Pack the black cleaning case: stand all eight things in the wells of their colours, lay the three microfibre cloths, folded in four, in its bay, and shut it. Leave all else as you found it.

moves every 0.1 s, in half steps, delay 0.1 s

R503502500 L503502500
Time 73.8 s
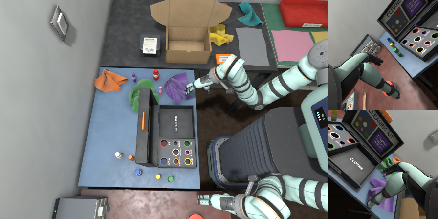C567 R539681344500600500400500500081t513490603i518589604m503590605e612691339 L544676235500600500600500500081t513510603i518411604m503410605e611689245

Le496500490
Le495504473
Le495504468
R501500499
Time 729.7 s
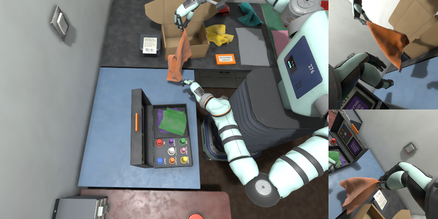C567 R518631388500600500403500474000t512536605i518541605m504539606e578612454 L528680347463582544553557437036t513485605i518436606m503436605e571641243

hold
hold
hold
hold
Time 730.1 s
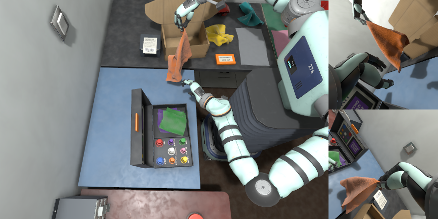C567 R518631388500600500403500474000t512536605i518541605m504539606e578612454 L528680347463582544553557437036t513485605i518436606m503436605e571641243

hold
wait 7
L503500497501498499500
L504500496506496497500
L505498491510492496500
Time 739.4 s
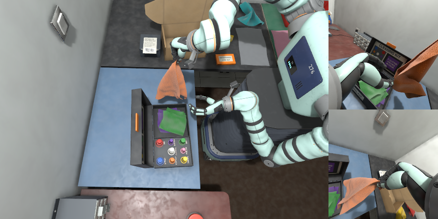C567 R511629348500600500433500574000t514536605i518542606m504538606e563585396 L532670326423535554557500582036t513485605i518436606m503436605e618697274

L500502500504498498500
L496502499506498497500m500505500
L494502497508498494500t500496499i500504499m500501500
L493504496513498493500t500499500i500501500m500501500
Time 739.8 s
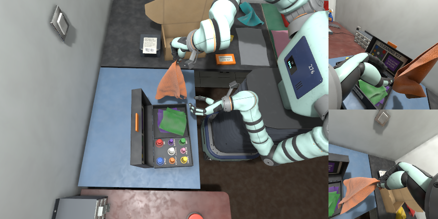C567 R511629348500600500433500574000t514536605i518542606m504538606e563585396 L531670326423534554556496583026t513480605i518442606m503441605e619697275

L490504496515496493500m500501500
L490504496515494493500
L490504496515496490500
L490504496515496490500e493498519
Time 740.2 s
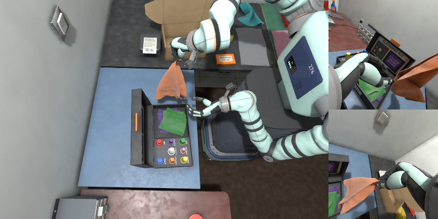C567 R511629348500600500433500574000t514536605i518542606m504538606e563585396 L529670325424532556553482583024t513479605i518442606m503442605e619698280

L490504496514496491500e490498516
L490504499511496494500
L492504503
L490504507503500500500
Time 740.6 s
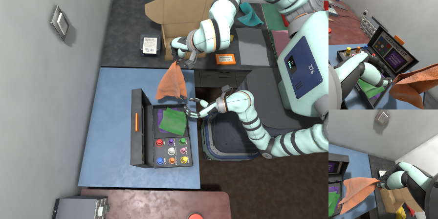C567 R511629348500600500433500574000t514536605i518542606m504538606e563585396 L526671324424531557550471582024t513479605i518442606m503442605e618697283

L489506509
L490506510
L492506509
L493506507
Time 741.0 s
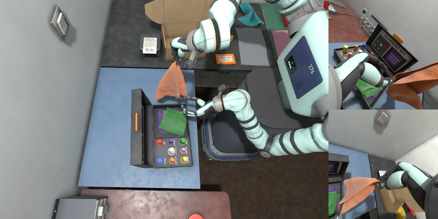C567 R511629348500600500433500574000t514536605i518542606m504538606e563585396 L524672326424531557550471582024t513479605i518442606m503442605e616697284

L493504507
L497502506
L500502503
hold
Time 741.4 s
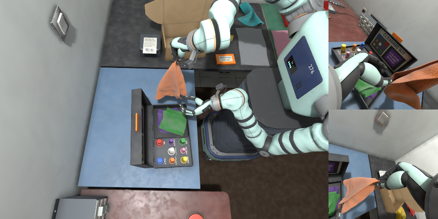C567 R511629348500600500433500574000t514536605i518542606m504538606e563585396 L522673327424531557550471582024t513479605i518442606m503442605e615697285

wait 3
L499502501
hold
L499504504
L496504507
